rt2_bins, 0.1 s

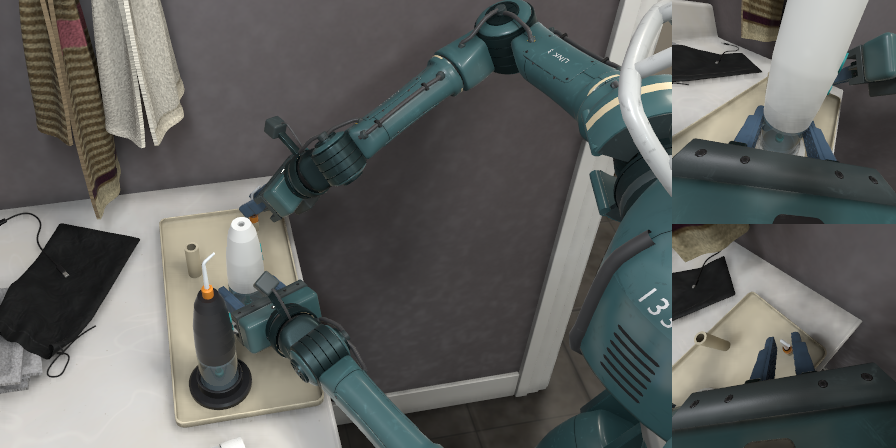R 551 -419 63, 64 -28 -71, -41 -91 0, 22. L 547 -251 57, 56 -78 -30, -81 -58 -1, 51. Base. Camera 402 564 1012, 1 -70 -71, -100 -3 1

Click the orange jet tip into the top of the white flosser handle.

0 128 128 124 128 128 128 204 128 128 128 128 128 128 150 128 128 128
